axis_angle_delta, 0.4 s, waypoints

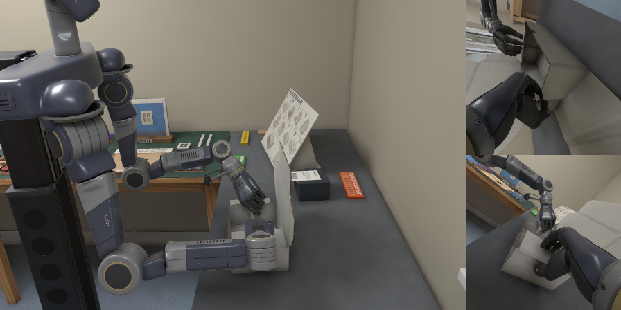R 452 -131 80, 3 47 -88, 10 88 47, 44, tips 15 19 124, 21 77 125, 4 79 125, -13 79 122, -27 81 109. L 508 91 47, 61 -5 -79, 5 100 -2, 0, tips 18 -37 107, 19 -51 108, 6 -45 62, -10 -43 56, -22 -42 51. Base. Camera 353 -1031 749, 6 91 -40, 100 -9 -5

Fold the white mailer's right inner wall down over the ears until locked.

right position: 0.0 0.6 -0.9; rotation: -1.00 0.08 0.00 14.6; gripper: 4.8; thumb: -0.1 -0.4 0.0; index: 0.0 0.1 0.0; middle: 0.0 -0.2 0.0; ring: 0.0 -0.1 0.0; little: 0.0 0.0 0.0
left position: 0.0 0.0 -0.1; rotation: -0.73 0.64 -0.26 0.1; thumb: 0.3 -1.0 -0.5; index: 0.2 1.0 -0.7; middle: 0.0 0.0 0.0; ring: 0.0 0.1 0.0; little: 0.0 0.0 0.0
base: 0.0 0.0 0.0
